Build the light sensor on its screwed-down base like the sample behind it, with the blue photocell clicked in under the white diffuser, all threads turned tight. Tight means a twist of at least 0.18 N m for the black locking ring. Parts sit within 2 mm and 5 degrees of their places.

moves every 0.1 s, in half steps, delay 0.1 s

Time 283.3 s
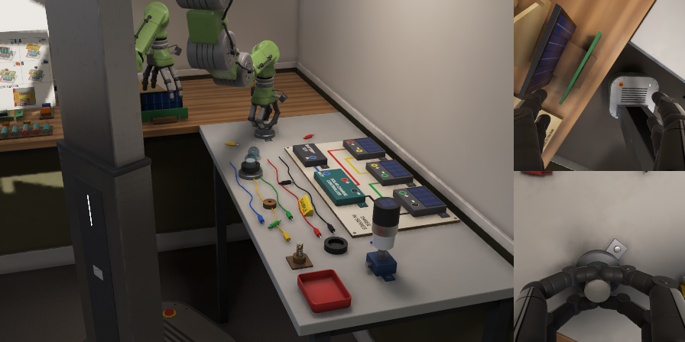C526 R505692741500600500438500421001t519491630i518508629m482505629r482492629e482620667 L418666759500600500571500429126t518574647i518426647m482426647r482574647e396627689

Rt500485503i500513502m500517502r500483502
Rt499493501m500508501r500492501
Rt499498499m500503500
Rt500501499i500501500
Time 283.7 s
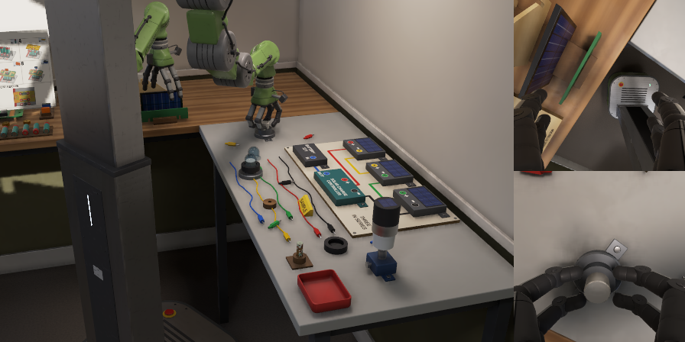C526 R505693740500600500438500421034t519474632i518524631m482524631r482475631e482620667 L418665759500600500571500429126t518574647i518426647m482426647r482574647e396627689

Rt500501499r500501500
hold
R500484496
R498460492500502500500
R497432481500506500500
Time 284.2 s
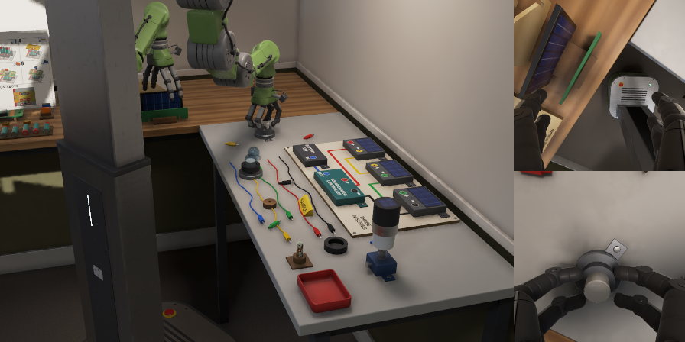C526 R505692740500600500438500421034t518475631i518525631m482525631r482475631e482620667 L418666759500600500571500429126t518574647i518426647m482426647r482574647e396627689

R492414463500512500500
R487416437500516500500
R482440408498518501500
R478468388498518501500
